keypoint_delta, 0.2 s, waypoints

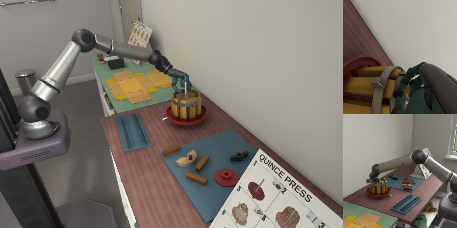R 35 594 1142, 16 79 -60, 98 -7 17, 2, tips 18 34 106, 20 58 108, 6 45 63, -10 43 56, -22 42 51. Base. Camera 736, -3 53 85, 100 5 0

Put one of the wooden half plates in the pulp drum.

R500500499503499502494500500t501500500i500499500m500500500r500500500l501499500
